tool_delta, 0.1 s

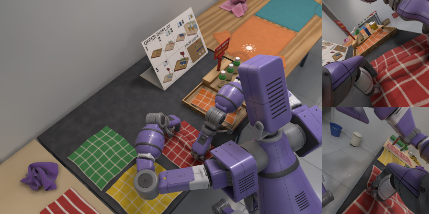R 147 1242 721, -1 100 -1, -64 -2 -77, 0, tips 15 35 124, 24 46 124, 3 45 125, -12 47 122. L 24 1241 864, 0 100 0, -66 0 -75, 22, tips 15 -30 124, 21 -64 125, 4 -70 125, -13 -62 121. Base. Camera 1256, -2 77 64, 100 3 0

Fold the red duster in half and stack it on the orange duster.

R500500501t503520492i496489495m501494497r500501500 L500504503499500500483t501485496i500508498m500506499r500500500
